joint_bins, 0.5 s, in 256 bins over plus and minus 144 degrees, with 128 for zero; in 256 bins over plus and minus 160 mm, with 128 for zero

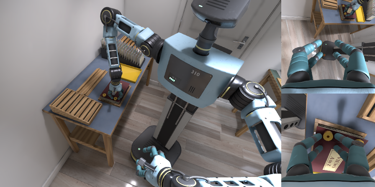R joints -14 108 -54 132 -137 31 -67, 186 -393 866, 0 0 -100, 64 -77 0, 30, tips 18 -23 131, 19 23 131, -19 23 131, -19 -23 131. L joints 82 48 -85 95 -56 73 -123, 453 80 1113, -24 -63 -74, -90 -14 41, 31, tips 19 24 131, 19 -23 131, -19 -23 131, -19 23 131. Torso joints 815. Base. Camera 638 140 1667, -56 -39 -73, -66 74 11

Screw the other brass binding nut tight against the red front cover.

109 135 145 126 127 122 83 68 128 128 128 128 128 128 128 128 128 128 128 128 128 128 128 128 128 128 128 70 128 128 128 128 128 128 128 128 128 128 128 128 129 128 128 128
